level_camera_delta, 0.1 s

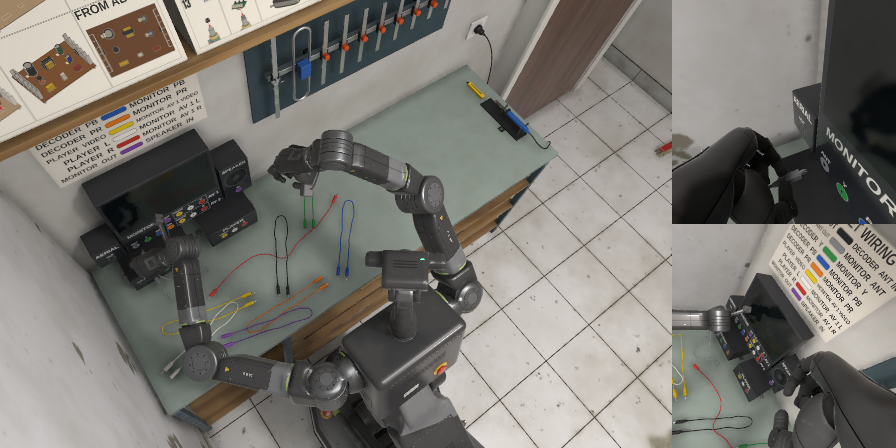R -46 1076 641, 0 100 0, -91 0 42, 8, tips 18 31 106, 18 64 108, 7 43 74, -10 40 66, -22 39 60. L -480 1446 586, -27 87 42, 83 -1 55, 0, tips 18 -36 106, 19 -56 108, 6 -45 63, -10 -43 56, -22 -42 51. Base. Camera 1604, 6 89 45, 100 -6 0

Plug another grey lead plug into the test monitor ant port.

R500500500500500500501t500500500i500500500m500500500r500500500l500500500 L484518511500496501501t501491495i502509495m500500500r500500500l501500500 B500500500
